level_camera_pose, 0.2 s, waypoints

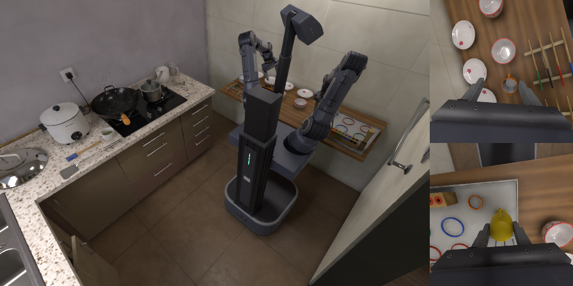R 660 950 1199, 0 100 0, -70 0 72, 49. L 406 892 1557, 33 94 -7, -87 28 -40, 77. Base. Camera 1782, -2 72 70, 100 3 0
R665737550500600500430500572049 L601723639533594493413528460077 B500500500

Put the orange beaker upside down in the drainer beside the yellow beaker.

R665741550500600501430500572044 L597735646502600500418502443077
